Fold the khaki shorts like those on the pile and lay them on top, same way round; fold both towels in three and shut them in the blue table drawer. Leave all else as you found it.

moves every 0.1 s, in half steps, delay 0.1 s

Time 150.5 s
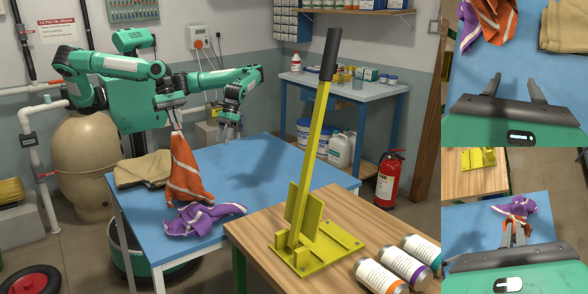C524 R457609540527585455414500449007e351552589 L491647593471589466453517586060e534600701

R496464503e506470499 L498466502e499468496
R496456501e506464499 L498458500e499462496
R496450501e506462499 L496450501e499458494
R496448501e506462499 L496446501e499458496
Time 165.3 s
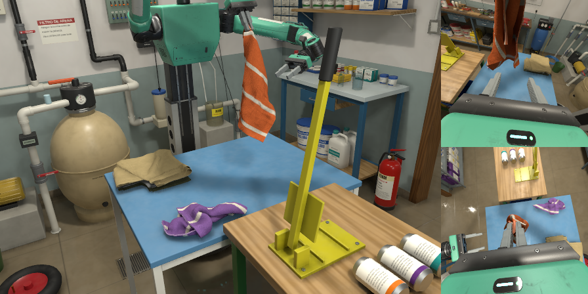C524 R525535593527585455414500449007e418478641 L558586623423538448445502583060e597560746

hold
hold
hold
hold
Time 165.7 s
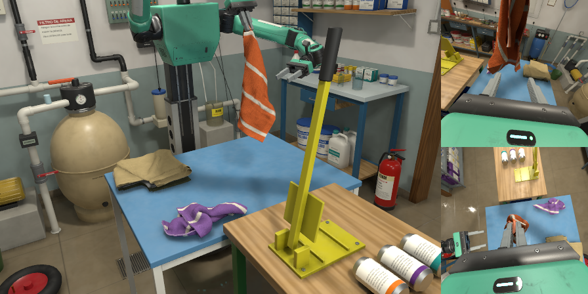C524 R524535593527585455414500449007e418478641 L558588621421531447445500583060e595564744

L496498501
L494496501
hold
hold
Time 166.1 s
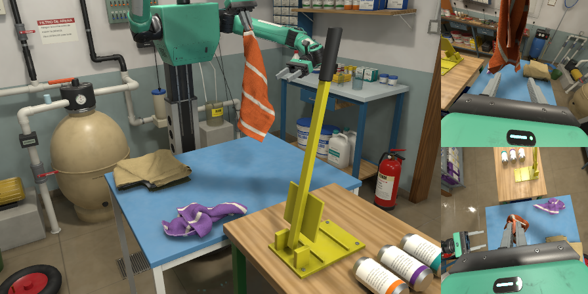C524 R525535593527585455414500449007e418478641 L557588621421531447445500583060e596564744

hold
hold
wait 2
L485494485497500505494e483526477
L473490469494502509487e471540459
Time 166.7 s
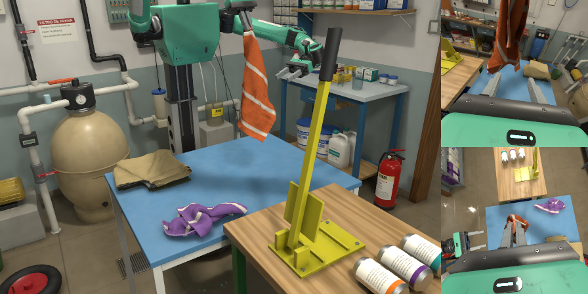C524 R524535593527585455414500449007e418478641 L557587621421531447445500583058e595566743

L466490462494502511500e464548454
L468488462494500509493e465542458
L468490462494500509500e466530456
L471488467494502509500e470516455
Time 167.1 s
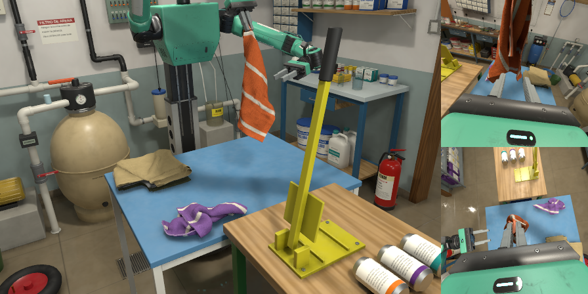C524 R524535593527585455414500449007e418478641 L552586614418523447445500584040e590573737

L482490481495500507500e481508467
L491494494
hold
hold
